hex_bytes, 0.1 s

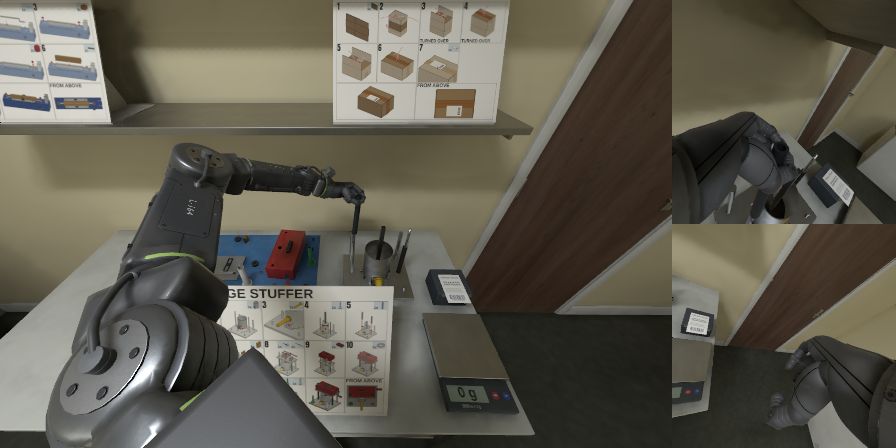R 488 264 76, 1 100 0, 65 0 76, 21, tips 14 16 91, 14 63 91, 6 37 63, -8 34 55, -18 32 50. L 87 421 592, 75 53 -39, -42 -8 -91, 0, tips 17 -34 91, 17 -40 92, 5 -38 53, -8 -35 50, -18 -34 46. Base. Head 41 40. Camera 775, 0 65 76, 100 0 0

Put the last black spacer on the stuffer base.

800800800800800800BD48008008008008008008008008008008008008008008007EE81580F81C7FD830FFF800800800800800800800800800800800800800800800800800800800800
